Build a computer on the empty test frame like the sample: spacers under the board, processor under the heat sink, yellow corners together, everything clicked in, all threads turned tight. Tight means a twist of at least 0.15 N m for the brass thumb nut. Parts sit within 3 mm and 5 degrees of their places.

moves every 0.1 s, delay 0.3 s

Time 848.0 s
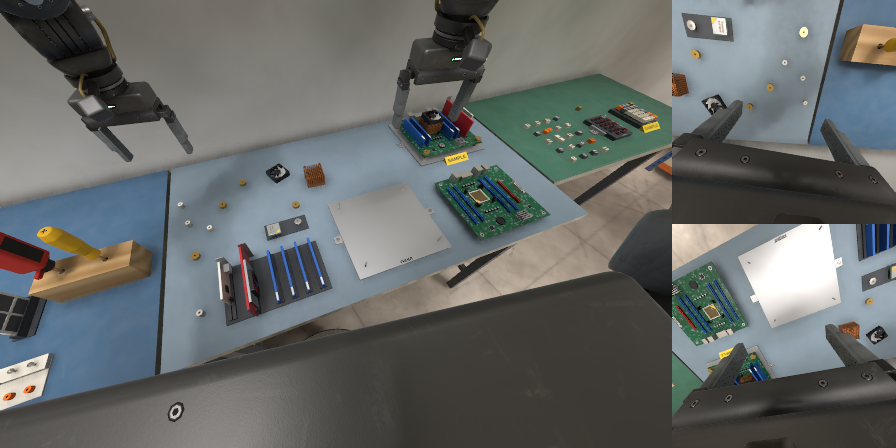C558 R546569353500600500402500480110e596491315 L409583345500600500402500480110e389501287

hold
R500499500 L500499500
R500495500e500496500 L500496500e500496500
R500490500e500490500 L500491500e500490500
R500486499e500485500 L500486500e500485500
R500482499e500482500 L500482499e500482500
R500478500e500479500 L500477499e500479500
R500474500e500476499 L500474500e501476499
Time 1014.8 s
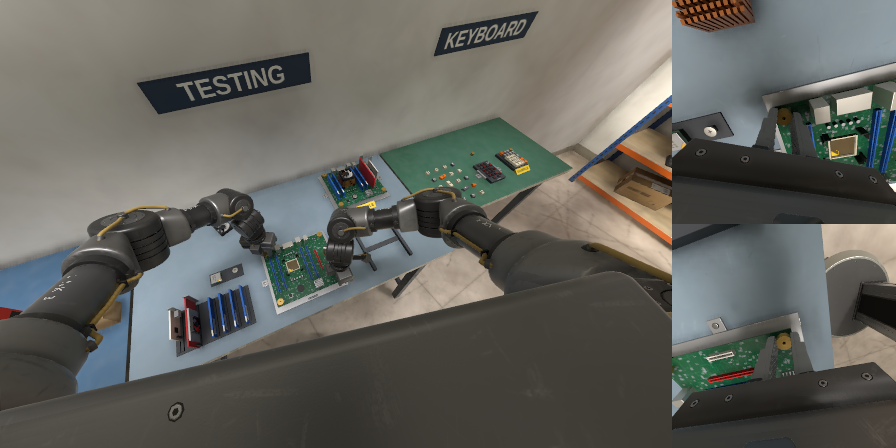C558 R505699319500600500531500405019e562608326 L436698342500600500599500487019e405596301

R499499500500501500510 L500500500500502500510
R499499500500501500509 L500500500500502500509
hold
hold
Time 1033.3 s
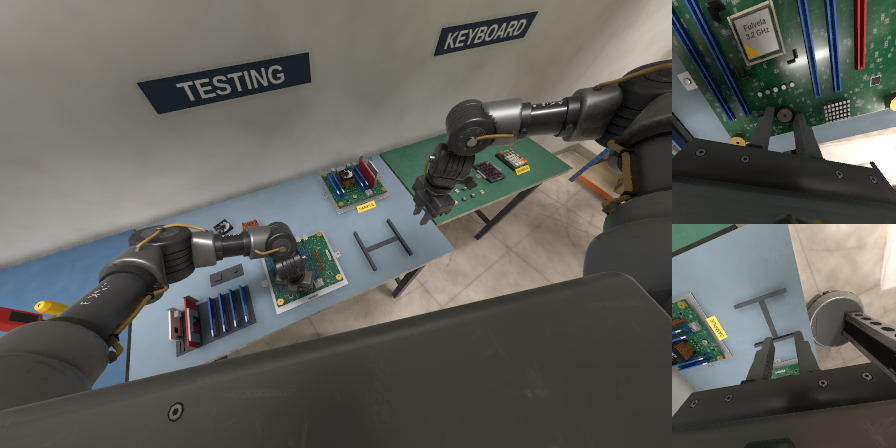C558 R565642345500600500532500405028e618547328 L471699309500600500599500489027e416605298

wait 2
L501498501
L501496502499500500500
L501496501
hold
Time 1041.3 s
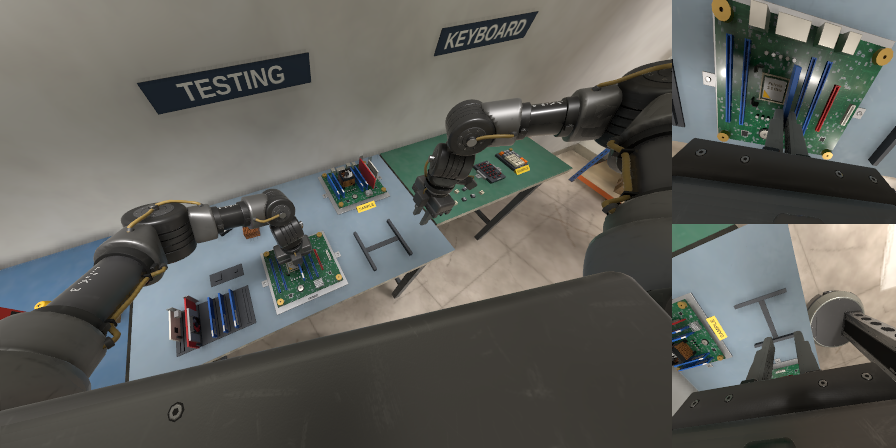C558 R565642345500600500532500405028e618547328 L473688331500600500591500540004e425596306

L504506503
hold
hold
hold
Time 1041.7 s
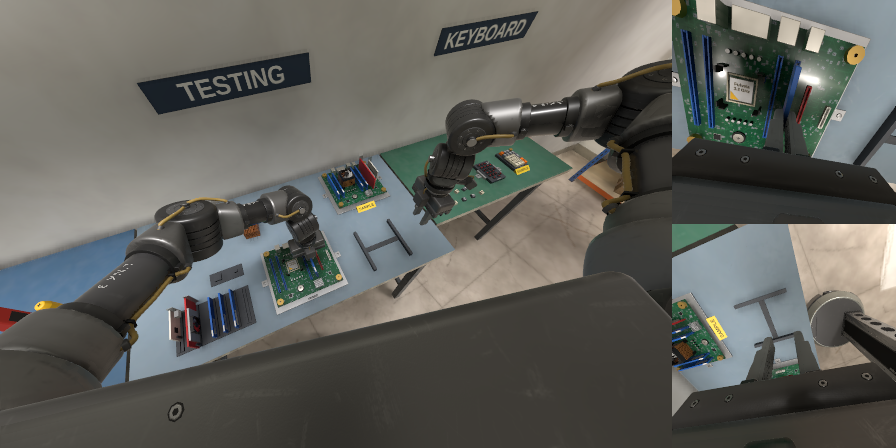C558 R565642345500600500532500405028e618547328 L479691335500600500591500540004e432597306

L500500500
hold
hold
hold
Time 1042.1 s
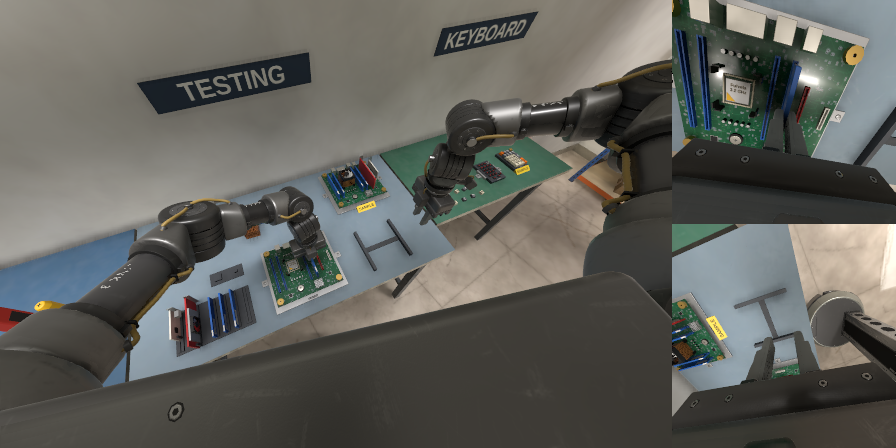C558 R565642345500600500532500405028e618547329 L480692336500600501591500540004e433597306

L499502500499501500500
L499504500
L500506500
L500505500
L500505500
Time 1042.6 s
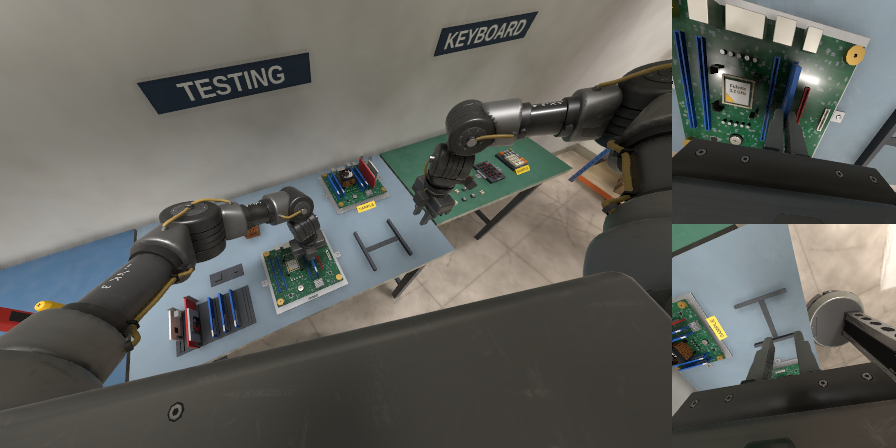C558 R565642345500600500532500405028e618547329 L479693336500600500592500540004e433597306

L500505500
L500506499
L500507499
L500509499
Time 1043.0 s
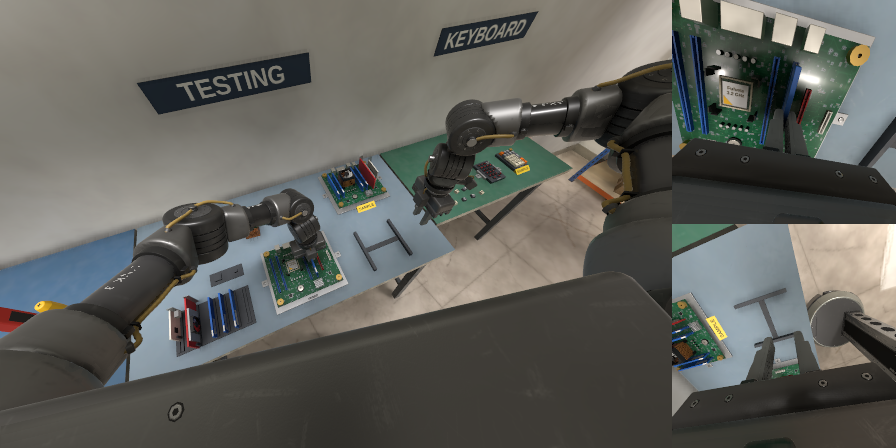C558 R565642345500600500532500405028e618547329 L479695336500600500592500540004e434598306

L500511499
hold
hold
L499506500
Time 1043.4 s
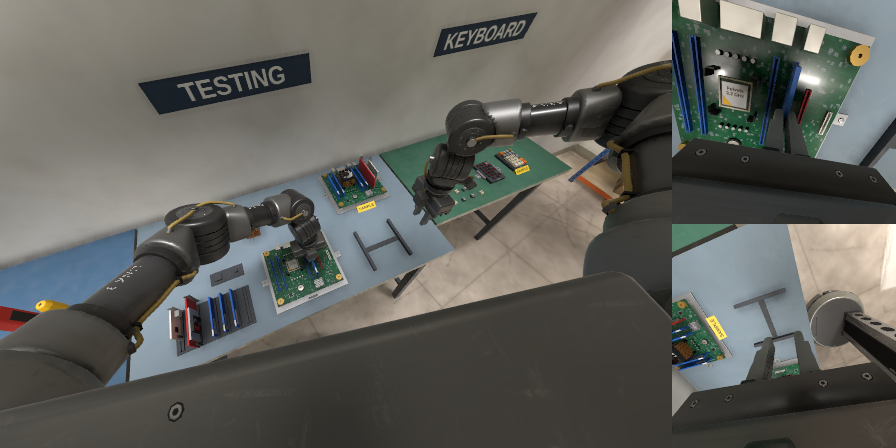C558 R565642345500600500532500405028e618548329 L479695337500600500592500540004e435598307

L499502500499500500510
L499501500499500500508
hold
hold
L500499499
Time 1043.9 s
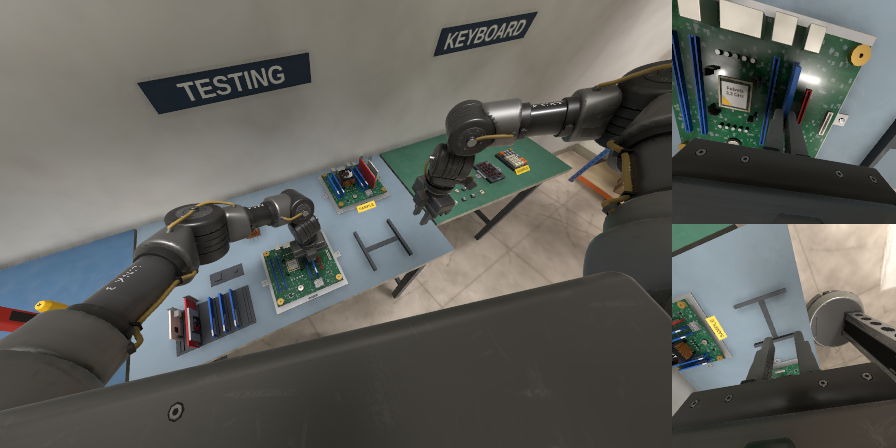C558 R565642345500600500532500405028e618547329 L479695336500600500592500540004e435598306

hold
hold
L500500500
hold
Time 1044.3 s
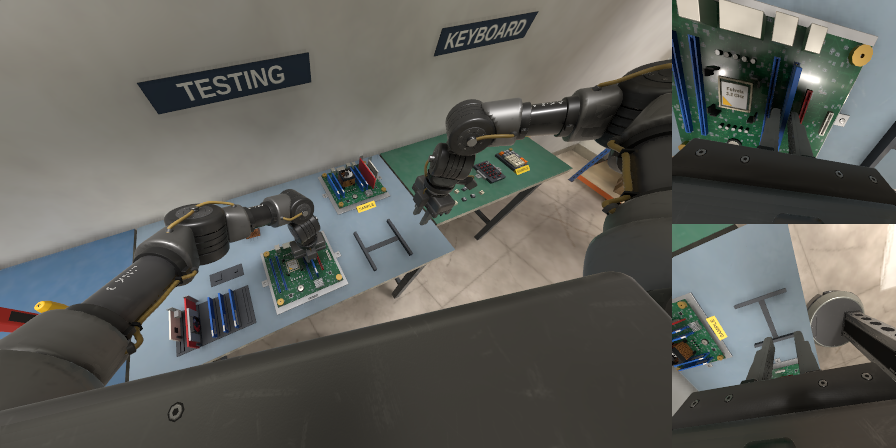C558 R565642345500600500532500405028e618547329 L479695336500600499592500540012e435598306

L500499500
L500494500501499500500
L500488499
L496484496
L489483493e480490504
L480489488
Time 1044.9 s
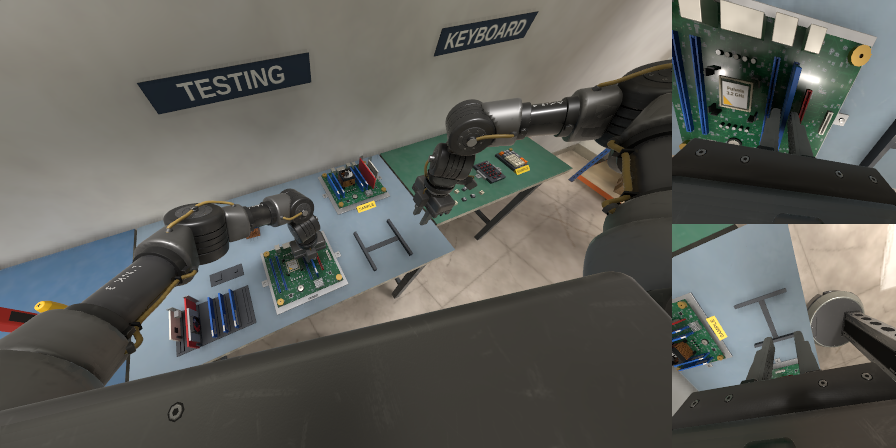C558 R565642345500600500532500405028e618547328 L479694336500600500592500540012e433597306

L473495482
L464500475
L457502471500500500505
L451504467
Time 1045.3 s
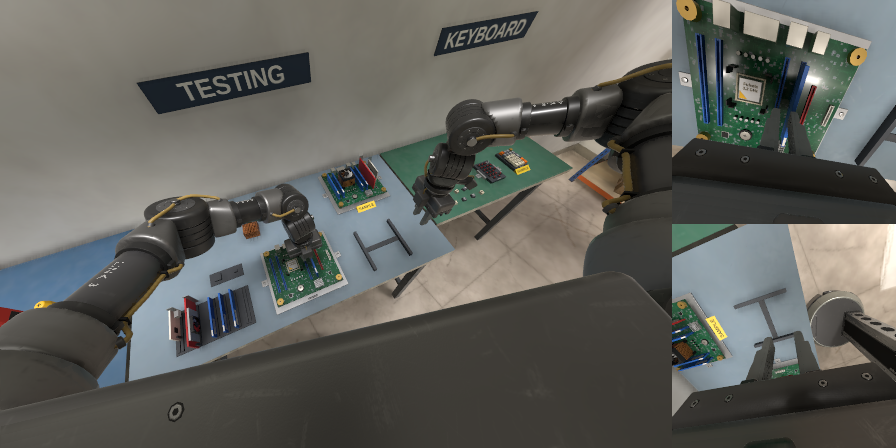C558 R565642345500600500532500405028e618547328 L475688333500600500591500540012e426594307

L448504465
L446503464
L447503464
L448504465
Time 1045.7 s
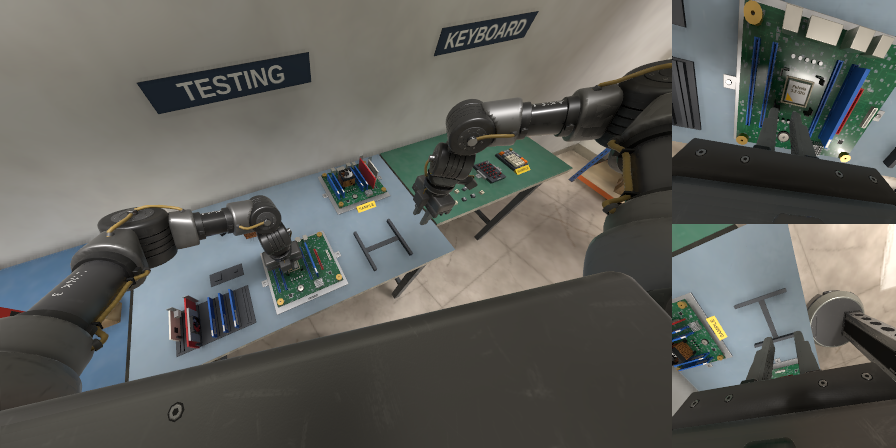C558 R565642345500600500532500405028e618547328 L459688322500600501591500540017e406596301

L449504466
L454503469e459491466
L460503472
L470504480
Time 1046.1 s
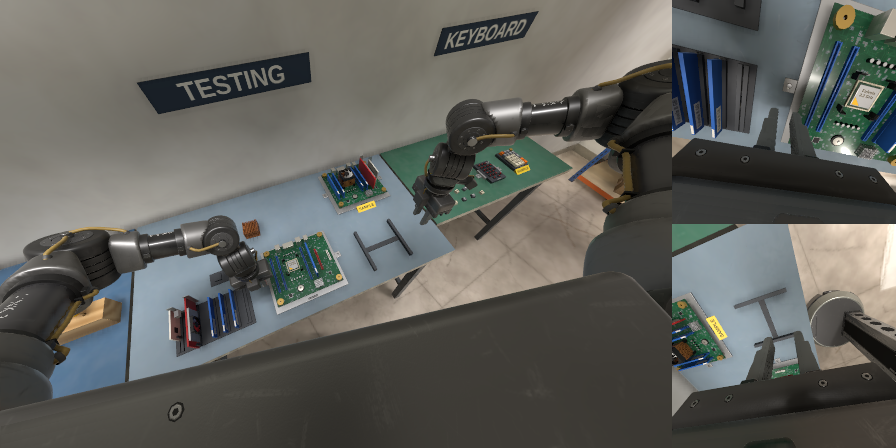C558 R565642345500600500532500405028e618547328 L437690307500600501591500540017e384596288

L477506485
L486507491
L493507495
L498506498
